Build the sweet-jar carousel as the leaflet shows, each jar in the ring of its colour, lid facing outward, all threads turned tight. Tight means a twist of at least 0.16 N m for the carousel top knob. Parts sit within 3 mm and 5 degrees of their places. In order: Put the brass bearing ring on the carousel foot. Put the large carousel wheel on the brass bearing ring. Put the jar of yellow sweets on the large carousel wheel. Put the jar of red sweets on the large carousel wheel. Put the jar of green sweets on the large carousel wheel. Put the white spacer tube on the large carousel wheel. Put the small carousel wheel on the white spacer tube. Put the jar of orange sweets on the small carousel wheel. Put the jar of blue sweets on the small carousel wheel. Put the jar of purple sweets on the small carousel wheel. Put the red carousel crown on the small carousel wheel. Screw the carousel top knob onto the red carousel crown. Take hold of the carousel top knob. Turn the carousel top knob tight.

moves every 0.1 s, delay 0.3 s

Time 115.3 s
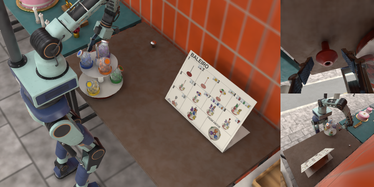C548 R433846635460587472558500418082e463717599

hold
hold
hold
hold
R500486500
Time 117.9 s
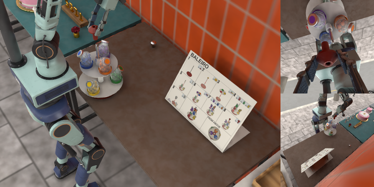C548 R446765588459587473557501418055e419664552

hold
hold
R500504500
R500508499
R500511499
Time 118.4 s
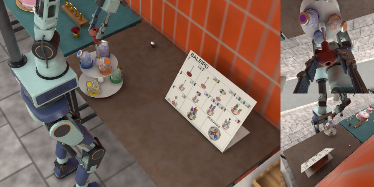C548 R447766585459587472557500418055e419664552

R500511500
R500510501
R500510500
R500511500
R500514500e510503498
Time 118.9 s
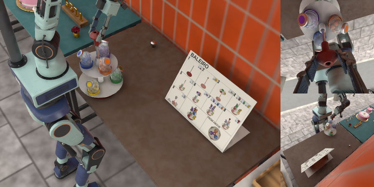C548 R447770585459587472557500418055e422664552

R500521500e515505498
R500526500e519507501
R500529501e521508502
R500529500
R500523500
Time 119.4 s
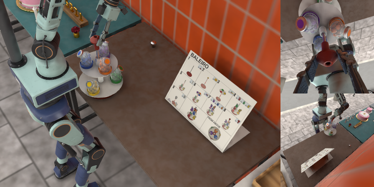C548 R447778585459587472557500418055e428666552

R500516501
R500507501
hold
hold
R500500500500500500500
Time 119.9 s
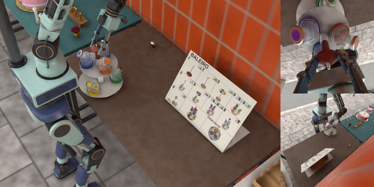C548 R446791585459587471557500418055e438671553

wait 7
R500500500500500500517
hold
hold
hold
R502498502
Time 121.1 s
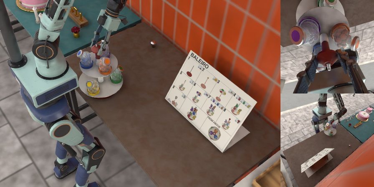C548 R446791585459587471557500418061e437670553

R511489508
R521480515
R528473519501501499500
R530472521
R526481521501501498500
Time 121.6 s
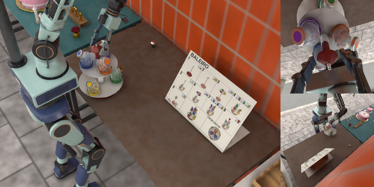C548 R450788587459587471557500418072e438671554

R524495523502501497500
R528510531503501496500
R533521539504502494486
R536528544505503493500e531526519
R536532544505503492500e529527520
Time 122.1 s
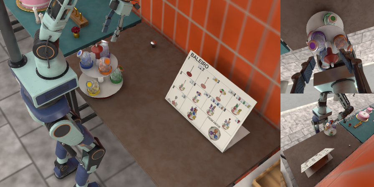C548 R463779598462589474556500417072e442673556

R535534544506503491500e525528523
R534535545506503491500
R533535544506504491500
R534536544506504490500
R534537544506503490500
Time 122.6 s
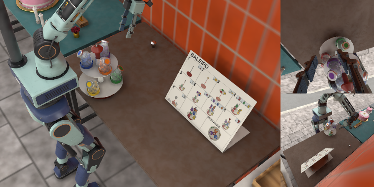C548 R482793620472594483552500415058e458688568

R534537544506503490500
R534537543506504490500
R533537542505503491500
R532539542505503492500
R531540539504502492500
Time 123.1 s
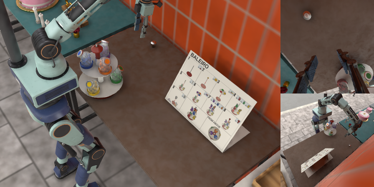C548 R502815646488599493546500411058e467710586

R523534529503501494500
R515527520503501496500
R508514510502501497500
R504504503
R501500501
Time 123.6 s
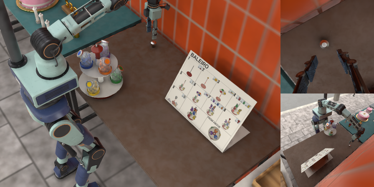C548 R517834665498600499542500409058e468735601

hold
R501502500
R503510499
R503519498
R502527499
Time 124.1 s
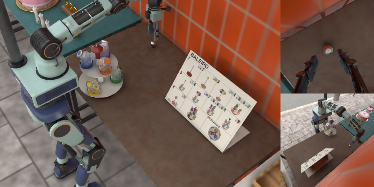C548 R518837667500600500542500409058e468736601

R501529500
R500525500
R500516500
R500508500
hold
